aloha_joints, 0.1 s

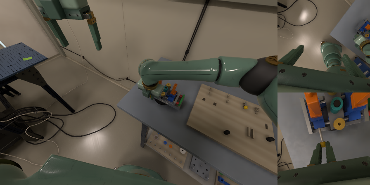R joints 98 6 -103 91 106 -97 139, 486 12 77, 19 -8 -98, -38 -92 0, 12. L joints 145 50 -112 104 162 -120 92, 444 259 358, 0 0 -100, 0 -100 0, 110. Torso joints 284. Base. Camera 162 14 513, 61 12 -78, 19 -98 0
[2.531, 0.867, -1.946, 1.813, 2.823, -2.101, 1.601, 1.00, 1.715, 0.108, -1.804, 1.588, 1.853, -1.686, 2.429, 0.11, 0.284, 0.000, 0.000, 0.000]

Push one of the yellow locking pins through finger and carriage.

[2.530, 0.868, -1.946, 1.813, 2.823, -2.101, 1.601, 1.00, 1.712, 0.115, -1.802, 1.576, 1.848, -1.683, 2.411, 0.00, 0.284, 0.000, 0.000, 0.000]
